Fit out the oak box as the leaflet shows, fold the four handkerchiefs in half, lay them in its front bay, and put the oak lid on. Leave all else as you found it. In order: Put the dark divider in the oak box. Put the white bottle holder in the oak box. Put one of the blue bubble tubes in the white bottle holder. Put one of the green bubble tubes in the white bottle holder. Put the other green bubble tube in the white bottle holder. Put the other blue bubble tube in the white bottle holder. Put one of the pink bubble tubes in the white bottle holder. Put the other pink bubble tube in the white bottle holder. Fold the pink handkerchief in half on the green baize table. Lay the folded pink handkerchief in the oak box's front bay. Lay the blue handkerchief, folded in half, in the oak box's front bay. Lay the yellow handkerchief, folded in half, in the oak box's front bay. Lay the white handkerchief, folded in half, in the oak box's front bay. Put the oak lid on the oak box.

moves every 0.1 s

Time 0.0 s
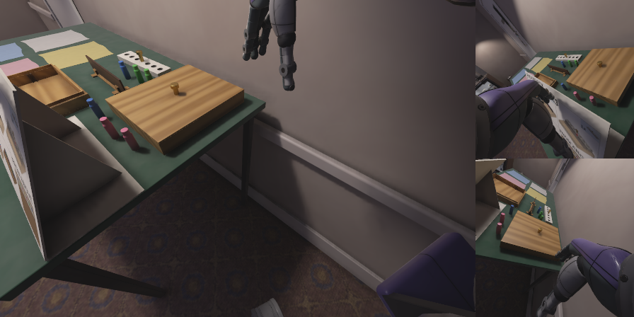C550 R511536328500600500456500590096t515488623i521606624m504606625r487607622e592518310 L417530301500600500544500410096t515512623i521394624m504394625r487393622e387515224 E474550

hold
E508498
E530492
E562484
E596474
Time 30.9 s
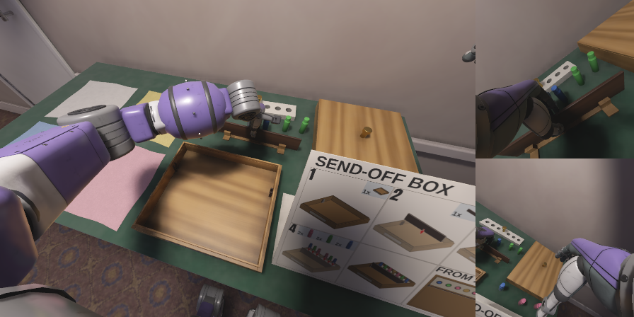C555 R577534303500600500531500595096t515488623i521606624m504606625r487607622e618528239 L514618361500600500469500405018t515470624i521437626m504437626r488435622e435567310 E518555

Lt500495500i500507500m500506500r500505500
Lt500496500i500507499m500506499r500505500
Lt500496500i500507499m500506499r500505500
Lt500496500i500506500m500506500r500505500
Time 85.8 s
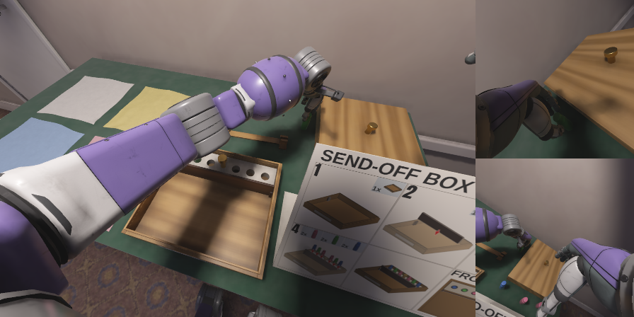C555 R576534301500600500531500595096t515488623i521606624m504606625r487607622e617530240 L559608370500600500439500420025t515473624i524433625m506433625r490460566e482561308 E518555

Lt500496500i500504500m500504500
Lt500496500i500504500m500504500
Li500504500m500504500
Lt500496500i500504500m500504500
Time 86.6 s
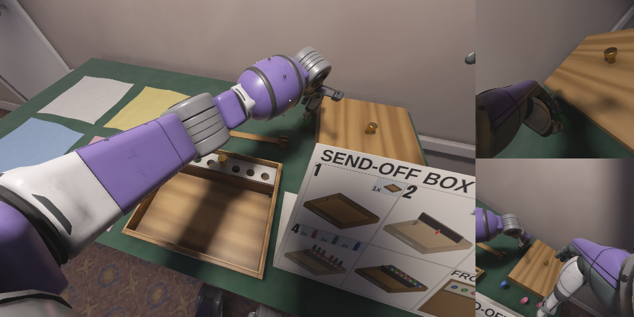C555 R576534301500600500531500595096t515488623i521606624m504606625r487607622e617530240 L559608370500600500439500420013t515468625i524439626m506443625r490460566e482561308 E518555

Lm500505500
Lm500505500
Lt500498500i500501500m501500500
Lt501493499i499504499m500501499r500500499
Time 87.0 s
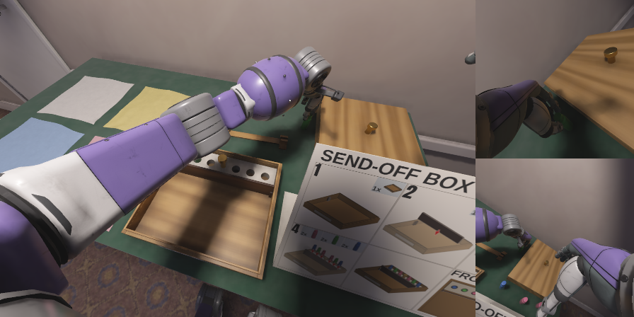C555 R576534301500600500531500595096t515488623i521606624m504606625r487607622e617530240 L559608370500600500439500420011t515468625i524438626m506447625r490460566e482561308 E518555

Lt501492498m500501498r500500497
Lt500494499m500502499
Li500505499r500500497
Lt501495499r500500497
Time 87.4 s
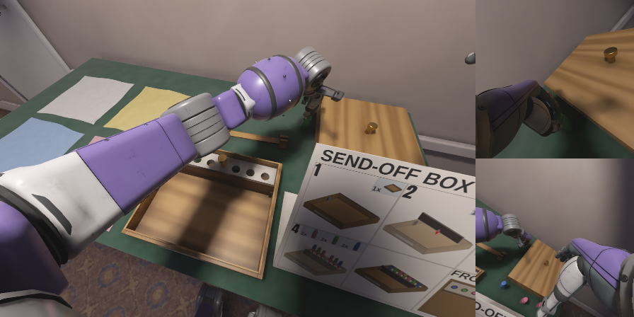C555 R576534301500600500531500595096t515488623i521606624m504606625r487607622e617530240 L559608370500600500439500420008t514466624i524439626m506448624r490460563e482561308 E518555

Lt501493498i499506498m500502499
Lr500500497
L500496500t502491497i499507498m499503499r500499497
L500490500
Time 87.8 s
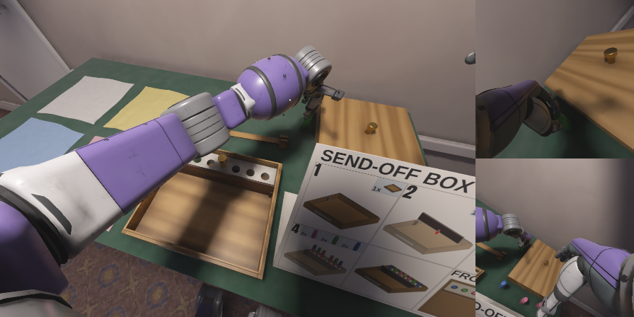C555 R576534301500600500531500595096t515488623i521606624m504606625r487607622e617530240 L559607370500600500439500420006t514465624i524439626m506450624r490459559e482561308 E518555

L500482500r500499498
L500477500t502493498i498508498m500501500r500499498
L500475500
L499476499i498509497r500499499
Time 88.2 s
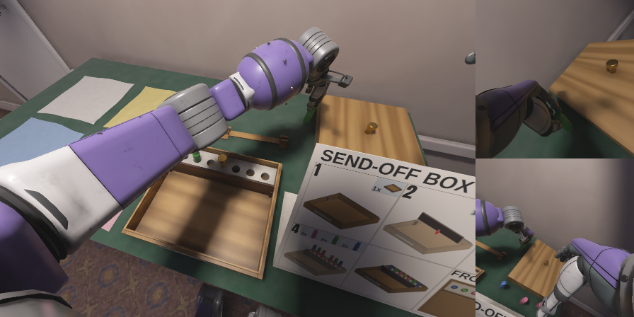C555 R576534301500600500531500595096t515488623i521606624m504606625r487607622e617530240 L559598370500600500439500420005t514465624i524438626m506451624r490458557e481558310 E518555

L493479495t502492498r500499499
L485485489m500501499
L476493483t503491497
L468496477t503490497i498509497
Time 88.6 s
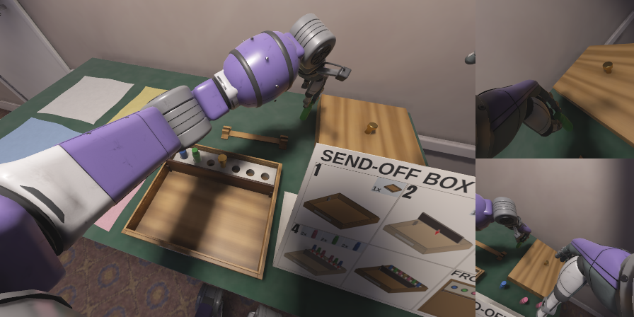C555 R576534301500600500531500595096t515488623i521606624m504606625r487607622e617530240 L551592365500600500440500420004t514465624i525439626m506452623r490457556e473560312 E518555

L463499473e455519501
L462500472e455516499
L462500471i498510497
L461499471499501501500
